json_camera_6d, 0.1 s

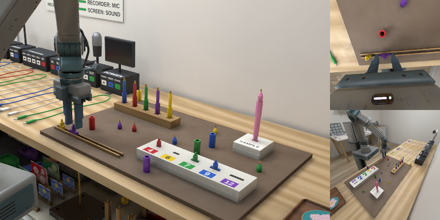R -259 34 1113, -3 94 34, 77 25 -59, 34. Camera 1281, 3 -94 -35
{"arm": {"position": [-0.259, 0.034, 1.113], "rotation": [0.642, -0.242, 0.727, 0.766, 0.246, -0.594], "gripper": 0.034}}

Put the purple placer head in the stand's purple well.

{"arm": {"position": [-0.260, 0.043, 1.116], "rotation": [0.642, -0.244, 0.727, 0.766, 0.246, -0.594], "gripper": 0.034}}
